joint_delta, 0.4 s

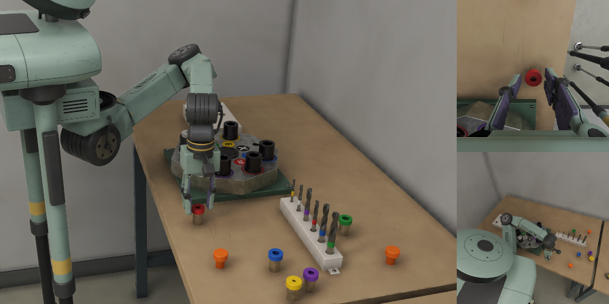R joints -27 108 69 138 63 90 -14, 422 -217 58, 0 0 -100, -98 19 0, 44. Torso joints 606. Base. Camera -100 -1281 787, 44 78 -44, 88 -46 5

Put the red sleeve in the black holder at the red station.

R501499505502505497499456
